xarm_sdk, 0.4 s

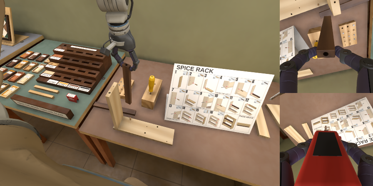R 449 -147 468, 25 0 -97, 10 99 3, 34, tips 0 -26 145, 0 25 146. L 422 303 327, 16 3 -99, 1 100 3, 22, tips 0 19 145, 0 -20 146. Base. Camera 87 42 642, 57 35 -74, 52 -86 0
right.set_servo_cartesian([448.8, -146.7, 468.0, 178.2, 14.3, 173.8])
right.set_gripper_position(232)
right.move_thumb(0.0, -26.2, 144.5)
right.move_index(0.0, 24.8, 145.6)
left.set_servo_cartesian([422.2, 302.7, 326.6, 178.3, 9.3, 179.4])
left.set_gripper_position(151)
left.move_thumb(0.0, 19.5, 144.8)
left.move_index(0.0, -19.6, 146.2)
base.move(0.0, 0.0, 0.0)

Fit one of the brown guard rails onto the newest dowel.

right.set_servo_cartesian([448.3, -147.0, 468.8, 178.2, 14.3, 173.8])
right.set_gripper_position(131)
right.move_thumb(0.0, 13.3, 124.4)
right.move_index(0.0, -27.1, 110.7)
left.set_servo_cartesian([388.7, 280.5, 320.7, 181.0, 6.8, 191.3])
left.set_gripper_position(54)
left.move_thumb(0.0, -16.6, 123.8)
left.move_index(0.0, 32.3, 106.2)
base.move(-0.2, 0.1, 0.0)
